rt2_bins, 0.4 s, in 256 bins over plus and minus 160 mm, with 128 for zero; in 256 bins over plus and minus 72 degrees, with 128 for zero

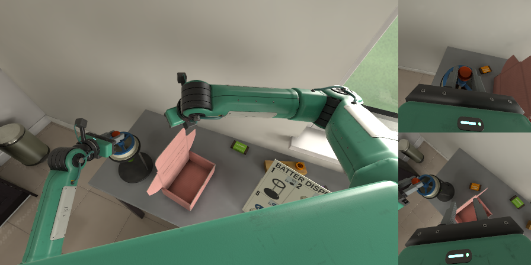R 540 -32 370, 45 21 -87, 31 -95 -8, 42. L 601 208 275, 72 -43 -55, -51 -86 -1, 31. Base. Head -12 54. Camera 127 -15 868, 57 -12 -81, -21 -98 0

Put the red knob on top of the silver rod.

0 128 128 128 128 128 128 158 128 127 117 128 128 128 206 128 128 128 128 128
